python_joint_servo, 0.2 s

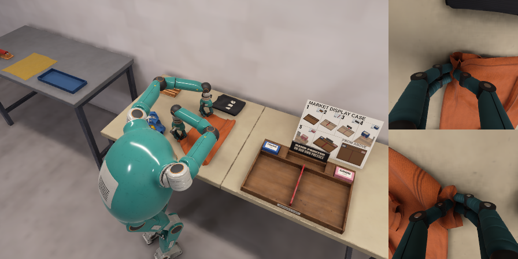R joints 118 2 -78 80 86 -89 -15, 338 203 817, 3 -4 -100, -47 88 -5, 0, tips 0 -8 143, 12 9 145, -12 8 144. L joints 105 67 -85 77 -81 76 -30, 608 290 817, 2 -4 -100, 46 -89 5, 0, tips 0 8 144, 12 -9 146, -12 -9 145. Torso joints 389. Base. Camera -271 -926 2176, 38 60 -71, 84 -55 -1
right.servo_j([2.054, 0.030, -1.368, 1.401, 1.508, -1.550, -0.262])
right.gripper.move(0.000)
right.move_thumb(0.000, -0.008, 0.143)
right.move_index(0.012, 0.009, 0.145)
right.move_middle(-0.012, 0.008, 0.144)
left.servo_j([1.840, 1.166, -1.478, 1.341, -1.417, 1.324, -0.522])
left.gripper.move(0.000)
left.move_thumb(0.000, 0.008, 0.144)
left.move_index(0.012, -0.009, 0.146)
left.move_middle(-0.012, -0.009, 0.145)
torso.move(0.389)
base.move(0.000, 0.000, 0.000)

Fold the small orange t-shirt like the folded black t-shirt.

right.servo_j([2.060, 0.021, -1.364, 1.389, 1.510, -1.553, -0.263])
right.move_thumb(0.000, -0.005, 0.142)
right.move_index(0.012, 0.005, 0.144)
right.move_middle(-0.012, 0.007, 0.144)
left.servo_j([1.841, 1.167, -1.478, 1.341, -1.417, 1.325, -0.523])
left.move_thumb(0.000, 0.003, 0.142)
left.move_index(0.012, -0.004, 0.144)
left.move_middle(-0.012, -0.004, 0.143)
